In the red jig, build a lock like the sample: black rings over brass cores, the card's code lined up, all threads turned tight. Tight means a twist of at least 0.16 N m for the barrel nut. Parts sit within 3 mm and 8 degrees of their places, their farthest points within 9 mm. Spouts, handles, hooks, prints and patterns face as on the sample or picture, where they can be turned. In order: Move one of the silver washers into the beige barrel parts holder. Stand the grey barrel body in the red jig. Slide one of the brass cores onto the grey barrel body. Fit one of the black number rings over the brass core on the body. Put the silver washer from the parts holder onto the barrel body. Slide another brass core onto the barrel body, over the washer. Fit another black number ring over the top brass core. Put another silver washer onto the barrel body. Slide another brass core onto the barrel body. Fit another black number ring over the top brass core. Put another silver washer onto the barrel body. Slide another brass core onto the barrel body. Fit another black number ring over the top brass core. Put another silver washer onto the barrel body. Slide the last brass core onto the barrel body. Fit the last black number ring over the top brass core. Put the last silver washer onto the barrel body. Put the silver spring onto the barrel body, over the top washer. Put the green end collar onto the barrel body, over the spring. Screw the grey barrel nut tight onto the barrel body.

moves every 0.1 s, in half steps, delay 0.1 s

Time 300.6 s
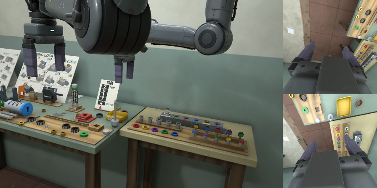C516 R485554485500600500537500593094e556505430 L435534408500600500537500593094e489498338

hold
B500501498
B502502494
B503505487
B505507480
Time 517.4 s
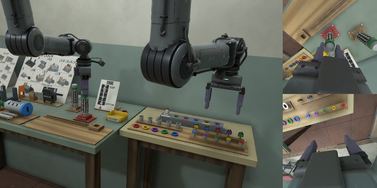C516 R575566439500600500590500457094e516517371 L435578512500600500462500592038e406515441

L501500498500390500500
L501500498500388500500
L500500500500388500500
L500500500502388501500
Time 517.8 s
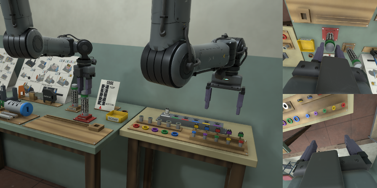C516 R575566439500600500590500457094e516517371 L435578512500600500408500539038e407516434

L500500500502388501500
L498500499500388500500
L500500500500388500500
L500500500502388501500
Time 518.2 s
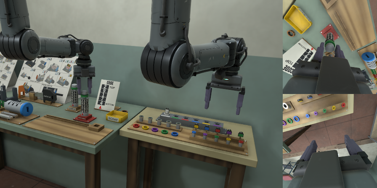C516 R575566439500600500590500457094e516517371 L435578512500600500411500454038e407517429

L499500502502388501500
L499500502500388500500
L500500500500388500500
L501500498500388500500
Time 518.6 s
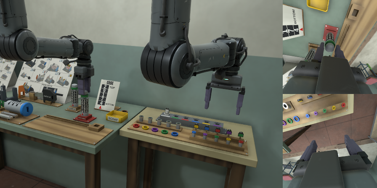C516 R575566439500600500590500457094e516517371 L435578512500600500478500403038e406517427

L500500500500388500500
L499500502500388500500
L499500502500388500500
L500500500500388500500
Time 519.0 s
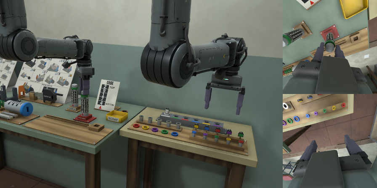C516 R575566439500600500590500457094e516517371 L435578512500600500560500420038e405517427

L501500498500388500500e506498519
L500500500500386500500
L502500501500388500500
L500500500499388502500
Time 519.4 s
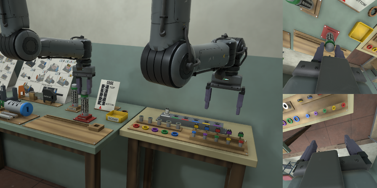C516 R575566439500600500590500457094e516517371 L435578512500600501600500495038e407517430

L500500500499388502500
L500500500500396500462
L500500500500436500500
L500500500500478500500
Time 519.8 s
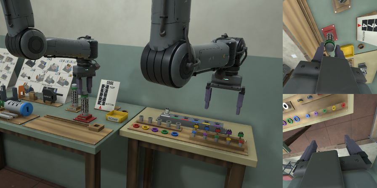C516 R575566439500600500590500457094e516517371 L435578512500600500570500572038e410516434

hold
L500500500500510500500
L500500500500550500500
L500500500500592500500
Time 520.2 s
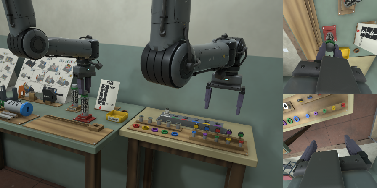C516 R575566439500600500590500457094e516517371 L435578512500600500564500576029e410516435

L500500500500610500500
L500500500500612500500
L500500500500612500500
L500500500500614500500
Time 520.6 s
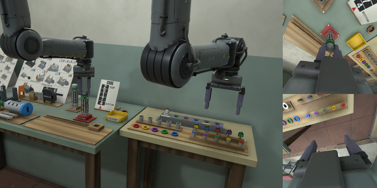C516 R575566439500600500590500457094e516517371 L435578512500600500600500509029e407517430

L500500500500612500500
L500500500500612500500
L500500500500612500500
L500500500500612500500
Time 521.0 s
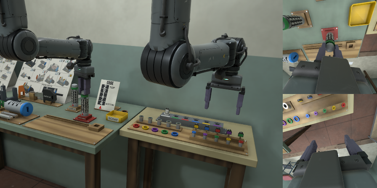C516 R575566439500600500590500457094e516517371 L435578512500600500571500429029e406517427

L500500500500612500500
L500500500500612500500
L500500500500612500500
L500500500500612500500
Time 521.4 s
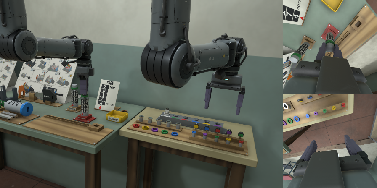C516 R575566439500600500590500457094e516517371 L435578512500600500492500400029e405517427

L500500500500614500500
L500500500500614500500
L500500500500612500500
L500500500500612500500
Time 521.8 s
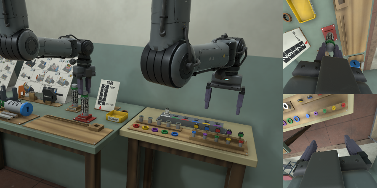C516 R575566439500600500590500457094e516517371 L435578512500600500418500443029e406517429

L500500500500612500500e502498514
L500500500500612500500
L500500500500612500500
L500500500498612499500
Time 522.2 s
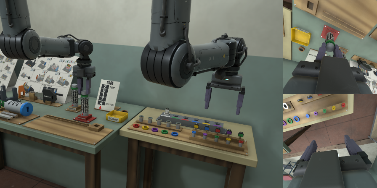C516 R575566439500600500590500457094e516517371 L435578512500600501403499526029e406516433

L500500500500612500500
L500500500500604500500e494494529
L500500500500564500500
L500500500500522500500
